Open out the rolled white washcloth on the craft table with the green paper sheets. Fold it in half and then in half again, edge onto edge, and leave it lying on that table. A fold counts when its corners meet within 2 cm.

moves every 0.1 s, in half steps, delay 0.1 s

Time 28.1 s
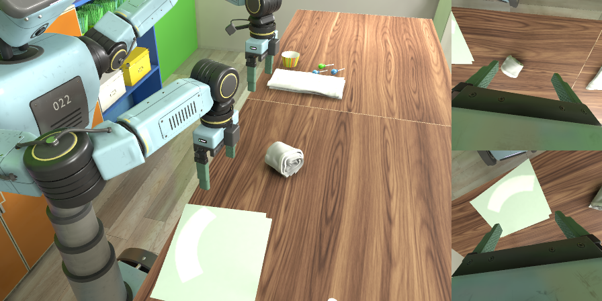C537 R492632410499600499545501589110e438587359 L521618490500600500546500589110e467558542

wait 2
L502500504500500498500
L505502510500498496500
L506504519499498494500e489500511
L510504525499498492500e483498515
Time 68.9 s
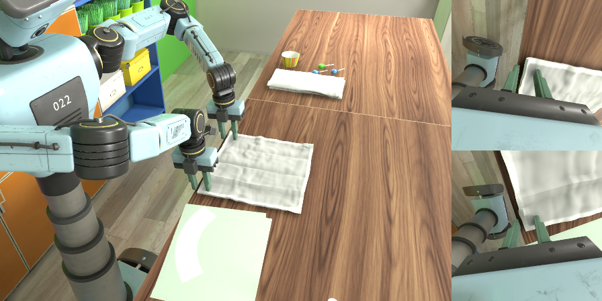C537 R479677445511599499595489469030e443595382 L499676505510599497595490469030e453594563

hold
hold
R500502500498500502470 L500500500500502500470
hold
R500500500500500500500
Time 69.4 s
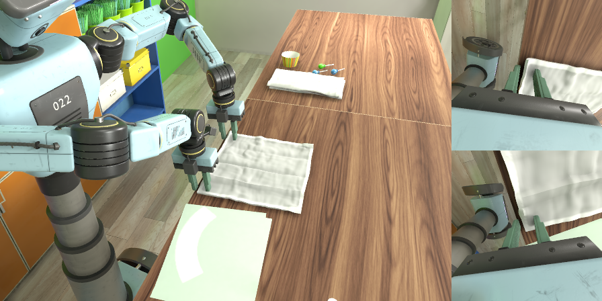C537 R478678445510599498595490469029e443595383 L499676505510599497595490469028e453594563

hold
hold
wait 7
R498486502 L498484500500498502500
R496466502502500502500 L498466502
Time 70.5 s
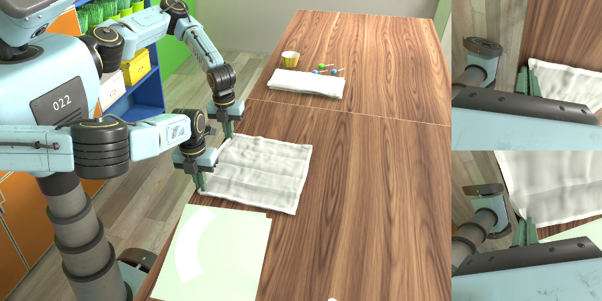C537 R478677445510599498595490469003e443595382 L499676505510599497594490469002e453594563

R494450501502500504500 L496450502502500504500
R494442503502500504500 L494442501
R494438503502500504500 L494438501502500504500
R492436503501500506500 L494438503501500506500
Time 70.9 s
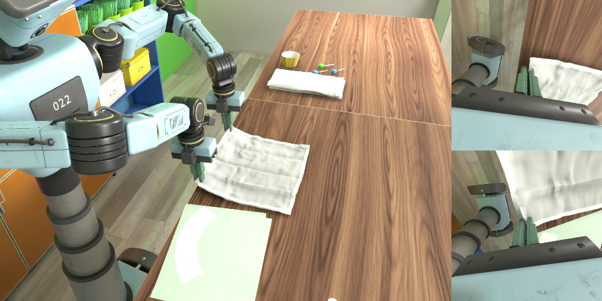C537 R477668446508600500595492469003e443590381 L498666506508600498595492469002e451592564

R492430503501500506500 L492432501501500508500
R496428502503500506500 L496428502503500508500
R516434495508498501500 L517436493503500510500
R541448485515498491500 L541450485503498510500
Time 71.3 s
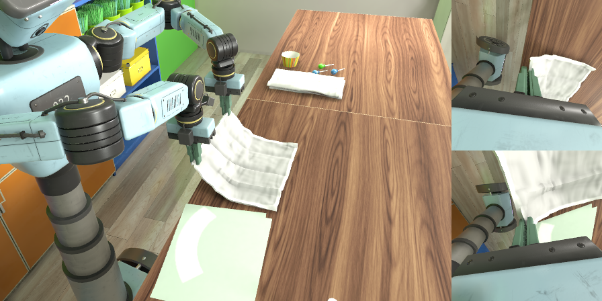C537 R476653446504600501595497469003e442583379 L496651506503600499595497469002e449590565

R562472477519498484500 L562474477505498510500
R572492474520498480500 L572494474505500510500
R576504474520498478500 L574506474503500508500e571516450
R576510474518498475500 L574512474503500508500e565512447
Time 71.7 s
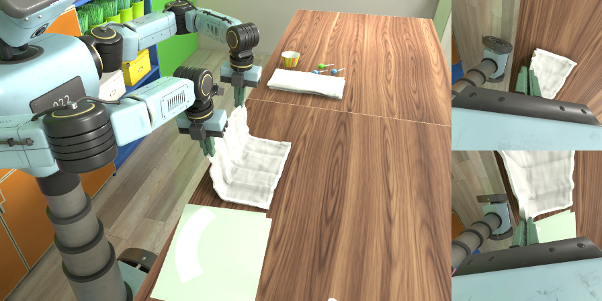C537 R486646443512599512595492470003e441582371 L506645503495600501595505469002e463594557

R575516472514498477500 L574518474503500506500e561510443
R573524472508498479500 L572526474503500508500
R568532476502498480500 L568534478503500508500
R562536481497500484500 L560540481503500506500
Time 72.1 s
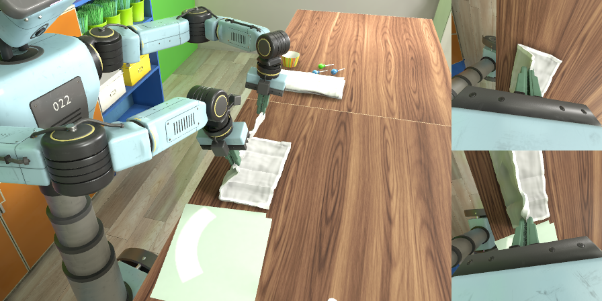C537 R504649437529592525593479470003e440589366 L525648497488599503594513469002e477597545

R548532484497500488500 L545534486504500504500
R531522489497500490500 L529524490502500502500
R515510493 L514512495
L504504498500500500500
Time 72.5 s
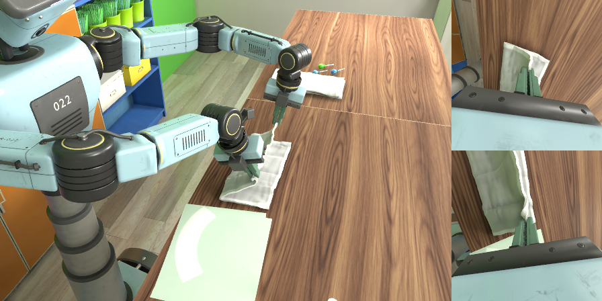C537 R515656433537590524591470471003e441594369 L535655493483598505594517469002e484600534

hold
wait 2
R500500500
hold
hold
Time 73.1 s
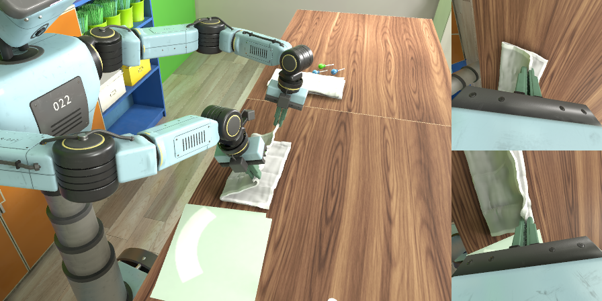C537 R515656433538589523591469471003e441594369 L536655493483598505594517469002e485600534

hold
R488502505503500508500 L500506496
R479506508505502514500 L501514492500502502500
R490526503505502510500 L505528488
R506542497502500504500 L507538485
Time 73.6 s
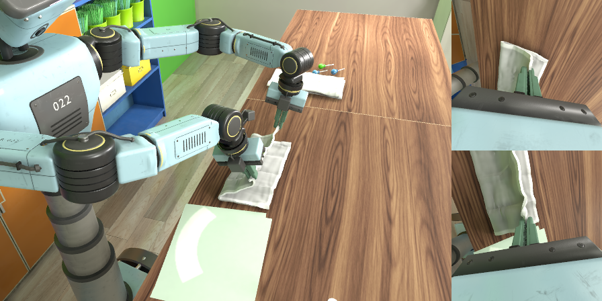C537 R513657434532591525592476469003e441595369 L536658492483598505593518469002e485601533

R517546493 L509540485
R519540494500500500500 L509536489
R517536493 L509534493
R517532493 L509532491
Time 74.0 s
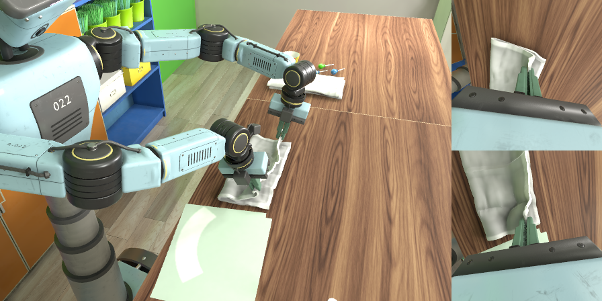C537 R516667433531592526592478469003e441601372 L538666489483598505593518469002e487604529

R517528493 L509530491
R514524495 L507526493
R508516499 L504516496
L502504500
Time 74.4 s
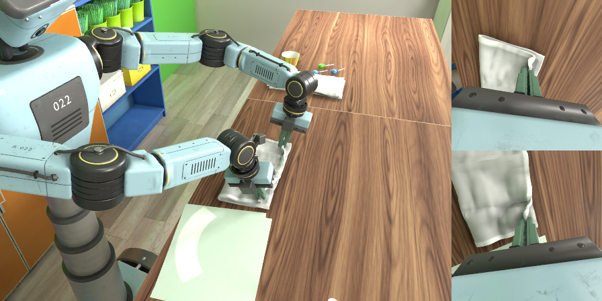C537 R519673432531592526592478469003e441606376 L540672487483598505593518469002e488607525

hold
hold
R502498498500500500529 L502498498500500500533
R506496497 L506496499
R506494497 L506494497
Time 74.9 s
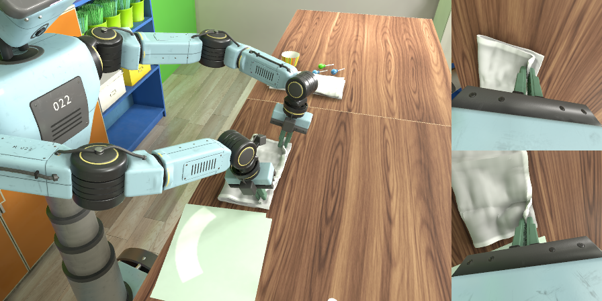C537 R519673432531592526592477469006e441606377 L540672487483598505593518469012e488607525

R506492497 L506494497
R504490496 L504492498500498500500
R502490498 L502490500500496500500
R500484498 L502486500500494500500
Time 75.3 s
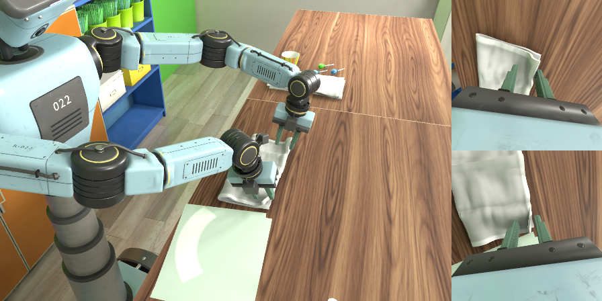C537 R521671431531592526592477469032e442606377 L541671487483598505593518469035e489607524

R498474496 L502480500500490500500
R493462489 L500470502500482498500
R487454487 L496462504498474498500e496480518
R485456487498500502500 L496468506498468500500
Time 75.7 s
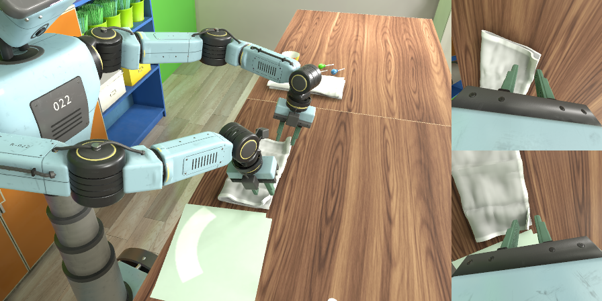C537 R520666430531591526592477469032e442602374 L542666487483598504596517477035e489605525

R483468489 L495480508498466500500
R485478489498500502500 L495490508498464500500
R485482487498502502500 L493492509498464498500
R485484489498502504500 L493494509498466498500
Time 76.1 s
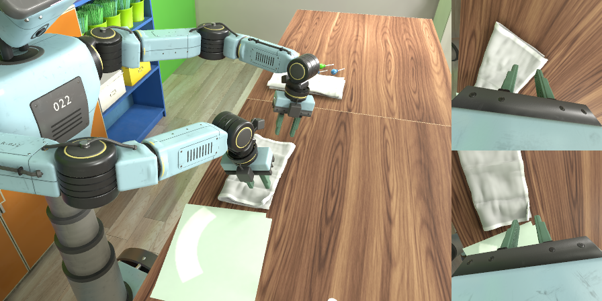C537 R517658427530592524593477470032e441597368 L541661489483599498599517502035e487603529

R485486489496500504500 L493496509498466500500
R485488489 L493500507498466500500
R483488487498500502500 L495500510498466498500
R483488487498502502500 L495500510498466498500
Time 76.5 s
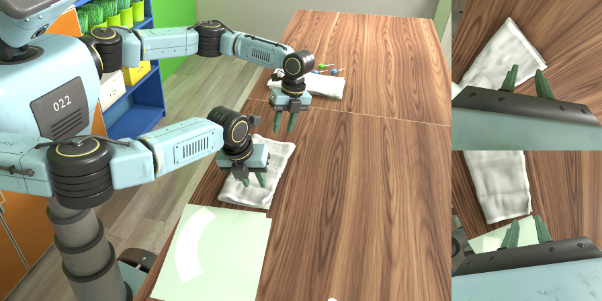C537 R514655424529593522593478469032e440594364 L539660491485599493595516528035e484602534

R485488487496502502500 L493500509498464500500
R485492487496500504500 L495502508498464500500
R485492487 L495502510498466498500
R483490485498500502500 L495502510498466498500
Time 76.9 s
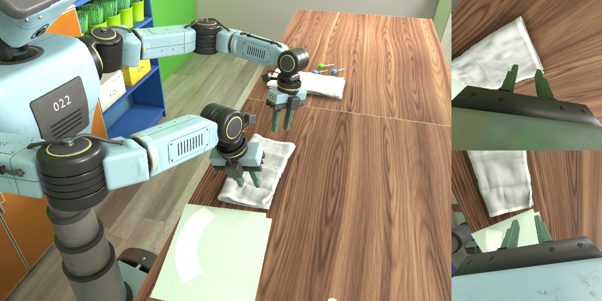C537 R511653422528594520593479469032e439591361 L538660492488599488586516549035e481602538

R483490485498500502500 L495500508498466500500
R485494483498502502500 L495502508498466500500e489488517
R485494483498502502500 L495506510498466498500e486490519
R483494485496500504500 L497504510498466498500
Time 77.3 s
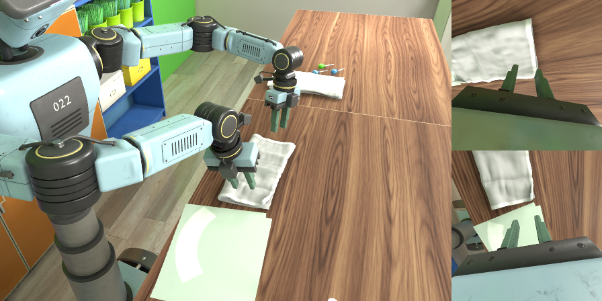C537 R507651418527595518593480469032e438589357 L537661494493598484568516572035e478601543

R483492483 L495504510498464500500
R485494483498500502500 L497504508498464500500
R485494483498500502500 L497504508498466498500
R487496487498500502500 L496504506498472498500
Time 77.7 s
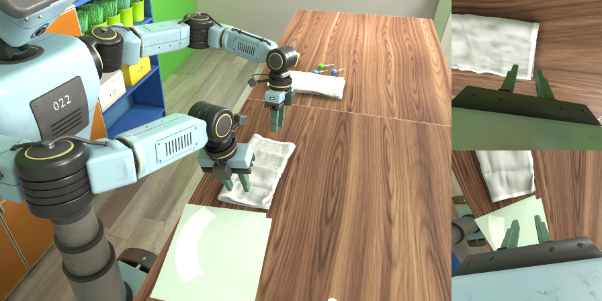C537 R504649414525595515593480469032e436586353 L536662496498598482546517587035e475601546

R489496491498500502500 L496504506498478500500
R495498494 L500502502498488500500
hold
L500500500
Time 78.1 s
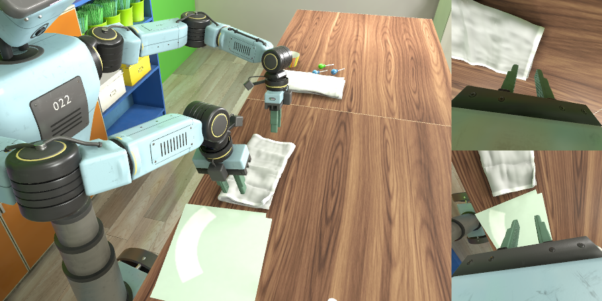C537 R501648411524596514593481469032e435585351 L535662497502598481531518593035e473600549

hold
R500502502500500500468
R507510511502500498500
R518522524504500496500
R531536539507498493500
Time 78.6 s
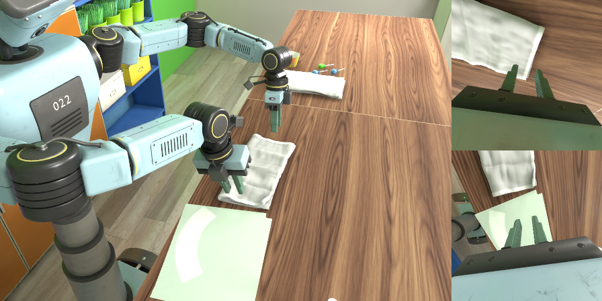C537 R502649412525596515593481469015e435586351 L535662497502598481531518593035e473600549

R540548552509498491500
R541554556509498489500
R542554554509498489500
R535550541507498491500
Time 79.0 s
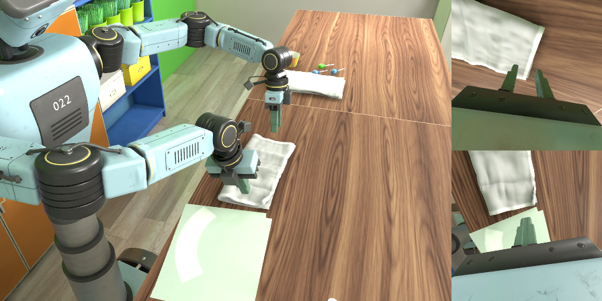C537 R508657421529594520593478469000e439594360 L535662497502598481531518593035e473600549

R528548526504498494500
R523542512
R522534502
R522522496
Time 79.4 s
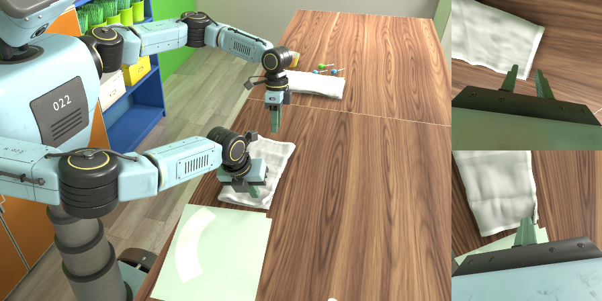C537 R516669429533591525592475470000e441603369 L535662497502598481531518593035e473600549

R523514494
R519508494
R514510495
R512512495
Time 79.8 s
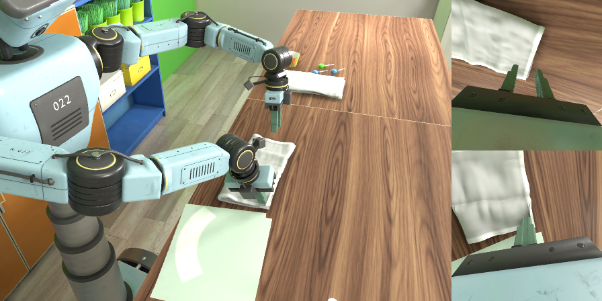C537 R520673429533591525592475470000e441606374 L535662497502598481531518593035e473600549

R512510497
R506506499
hold
R500500498
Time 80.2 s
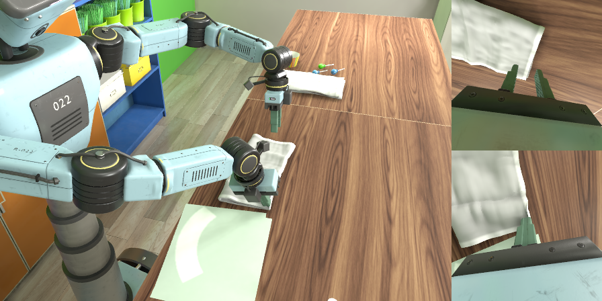C537 R522675428533591525592475470000e441608377 L535662497502598480531518593035e473600549

hold
hold
hold
R500484500500500500530
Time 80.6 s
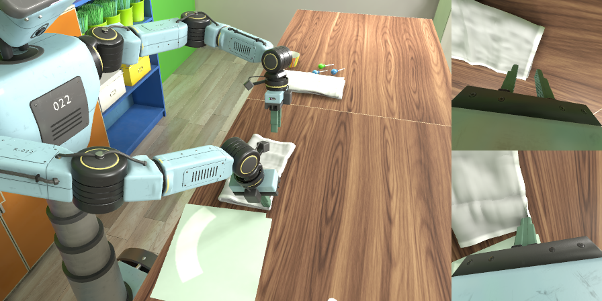C537 R522675428533591525592474470000e441608376 L535662497502598480531518593035e473600549

R500468498
R499458492
R493456487
R482452478
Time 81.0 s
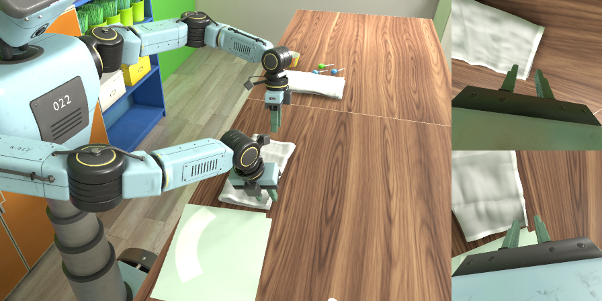C537 R522668427534591525592474470030e441605374 L535662497502598480531518593035e473600549

R472452470
R474460470
R482474478
R491488491
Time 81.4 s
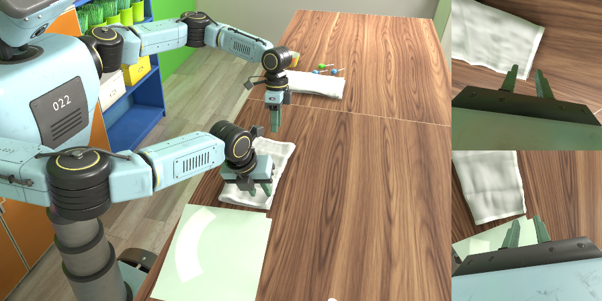C537 R517659421534591525592474470030e440598363 L535662497502598480531518593035e473600549

hold
hold
hold
R487494489498502502500e497482488 L500504500
R472488474494502505500 L500508500
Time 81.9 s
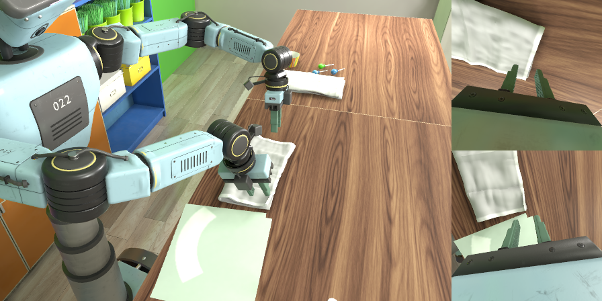C537 R516658420533591524592474470030e439597361 L535662497502598480531518593035e473600549

R458478454489504509500 L502512500500502500500
R443472443487506513500 L502516498
R433466434485506515500 L502520498500502500500
R430466432483506515500 L502520498502504500500
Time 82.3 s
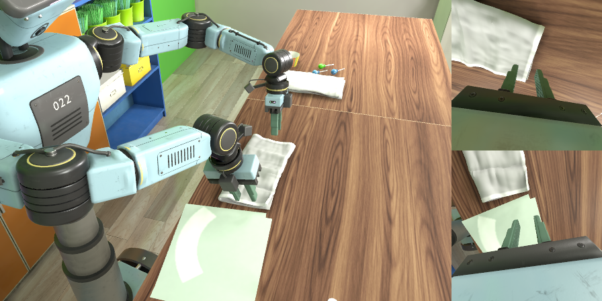C537 R508654411529594517592477469030e436589353 L536665497502598480532518593035e473601548

R433468434483506515500 L502518498
R441472441485506513500 L502518498500502500500
R454478456489506511500 L502516500
R467484469491504509500 L500514500
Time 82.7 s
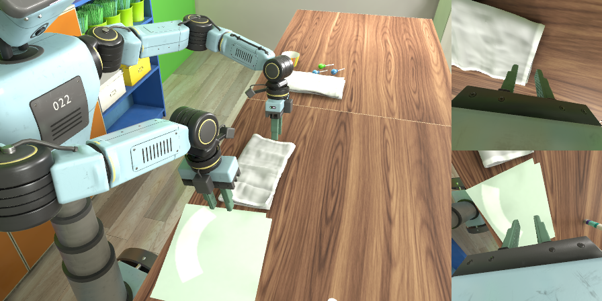C537 R493646395520598503593482466030e430581342 L536670497501598481534517592035e474602547

R478488476494502505500 L500512500500502500500
R482492480496502504500 L502512500
R483492483496502506500 L500516500
R483492483 L500520500
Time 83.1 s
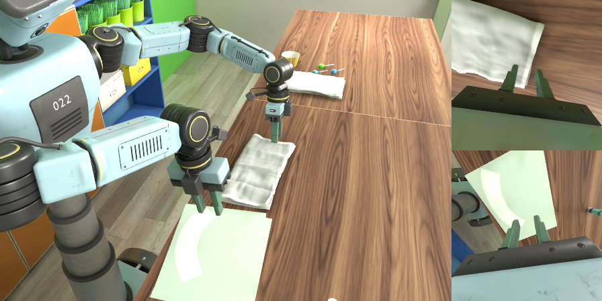C537 R488644390516599498593484465030e427577339 L536672497501598481535518592035e474603546

R483492485496500504500 L500520500
R485492487496502504500 L500518498
R491496491
L500508500
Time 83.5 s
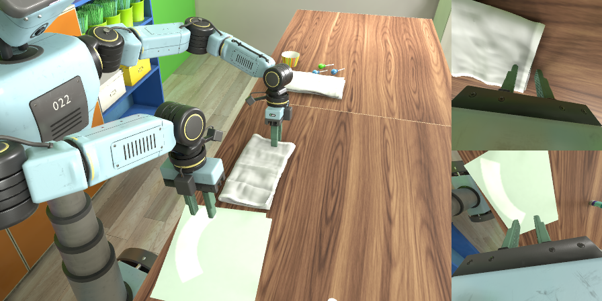C537 R485642387513599495593486465030e425576337 L536675497501598481535517592035e475604546

hold
hold
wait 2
R504500500
hold
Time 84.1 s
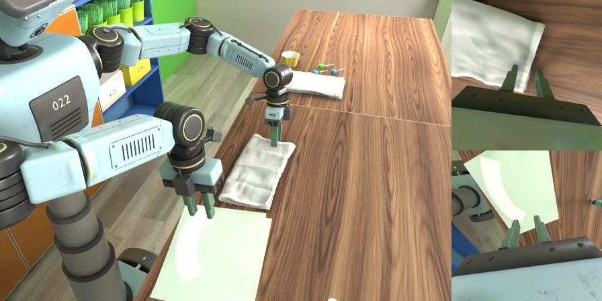C537 R484642387513599495592486465030e424576337 L536676497501598481535517592035e475604546

hold
hold
L500508500498500500465
hold
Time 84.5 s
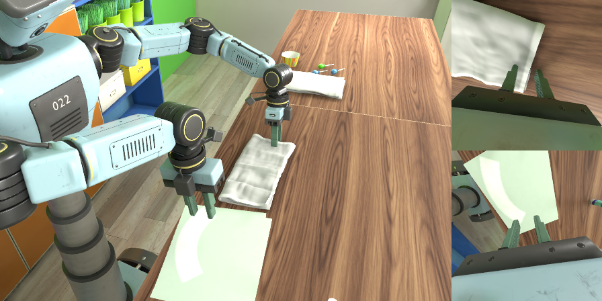C537 R485642387513599495592486465030e425576337 L536676497501598481535517592035e475604546

hold
L496504496
hold
hold
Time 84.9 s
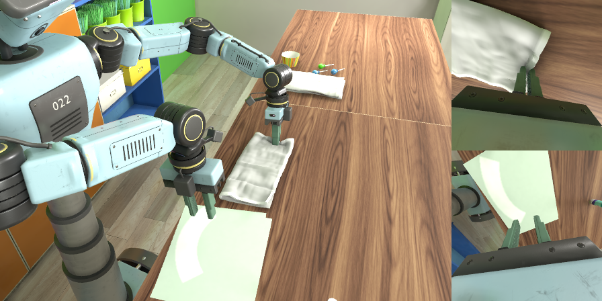C537 R485642386513599495592486465030e425576337 L536676496502598481535518592006e475604546

hold
hold
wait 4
L496488496504500498500
L495470488508500497500
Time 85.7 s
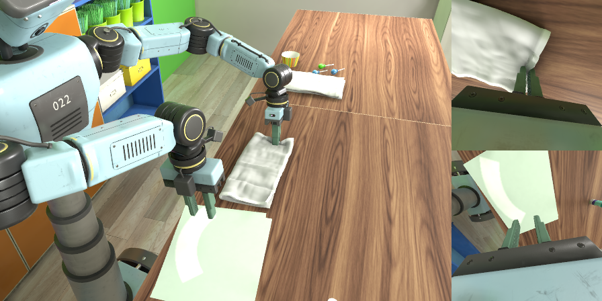C537 R485642387513599495592486465030e425576337 L536676497502598480535518592006e475604546

L494452479512498497500
R500500500 L492440473512498495500
L492440471512498495500
L490442471512498495500
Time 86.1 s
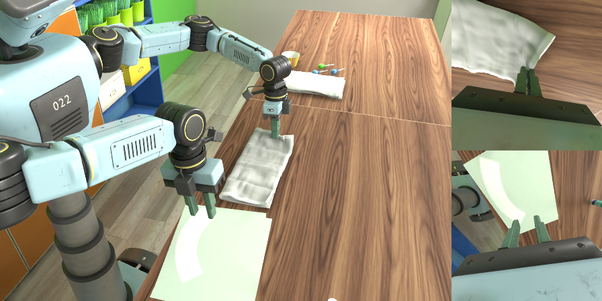C537 R485642387513599495592486465030e425576337 L535665492505599489534508594004e475602545

L489442465512498495500
L487442459512498495500e520484478
L482444448514498495500e529482464
L479446440514498495500
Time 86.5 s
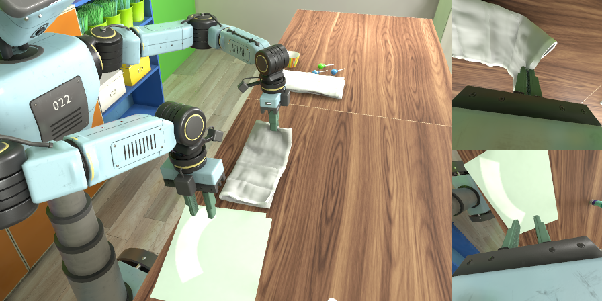C537 R485642387513599495592486465030e425576337 L532654485508600498533499594004e479599542

L478452432514498495500
L476460428514496495500
L472476423516496495500
L473490421517496493500
